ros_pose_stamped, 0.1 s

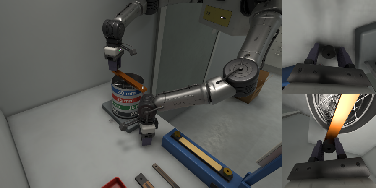R 634 51 229, 0 0 -100, 59 81 0, 33. L 558 331 15, 0 0 -100, -10 -100 0, 54. Base. Camera 756 808 593, -27 -78 -56, -95 29 6
right_pose: {position: {x: 0.6337, y: 0.0506, z: 0.2291}, orientation: {x: -0.308, y: -0.951, z: 0.000, w: 0.002}}
right_gripper: {position: 0.0328}
left_pose: {position: {x: 0.5581, y: 0.3315, z: 0.0150}, orientation: {x: 0.999, y: -0.050, z: 0.000, w: 0.002}}
left_gripper: {position: 0.0535}
base: {forward: 0.0000, left: 0.0000, turn_left: 0.000}

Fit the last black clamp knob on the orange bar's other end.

right_pose: {position: {x: 0.6339, y: 0.0502, z: 0.2281}, orientation: {x: -0.308, y: -0.951, z: 0.000, w: 0.001}}
right_gripper: {position: 0.0003}
left_pose: {position: {x: 0.5581, y: 0.3316, z: 0.0149}, orientation: {x: 0.999, y: -0.050, z: 0.000, w: 0.001}}
left_gripper: {position: 0.0135}
